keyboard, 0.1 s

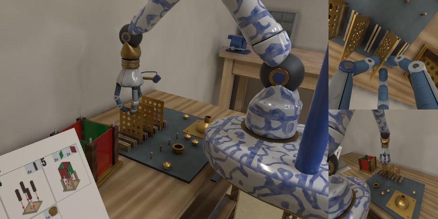R -95 404 948, 0 100 0, -53 1 -85, 18, tips 0 -17 146, 15 9 147, -15 9 147. Base. Camera 542, 2 39 92, 100 -6 0

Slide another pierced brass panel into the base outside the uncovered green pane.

> x1 index -2 -1 0
